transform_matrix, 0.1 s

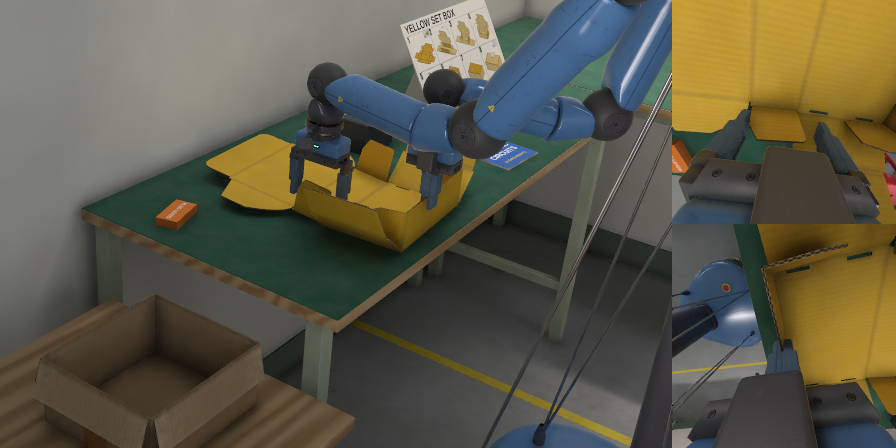R 405 42 70, 0 0 -100, 100 0 0, 2. L 591 142 63, 1 0 -100, -100 1 -1, 93. Base. Camera -258 1597 870, 43 -78 -46, -85 -52 8
right matrix: -0.003 1.000 0.001 0.405 1.000 0.003 0.004 0.042 0.004 0.001 -1.000 0.070; gripper: 0.002
left matrix: -0.011 -1.000 0.010 0.591 -1.000 0.011 0.001 0.142 -0.001 -0.010 -1.000 0.063; gripper: 0.093
base: 0.000 0.000 0.000

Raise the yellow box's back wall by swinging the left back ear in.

right matrix: 0.009 1.000 0.005 0.407 1.000 -0.010 0.003 0.043 0.003 0.005 -1.000 0.070; gripper: 0.000
left matrix: -0.011 -1.000 -0.003 0.579 -1.000 0.011 0.001 0.141 -0.001 0.003 -1.000 0.072; gripper: 0.092
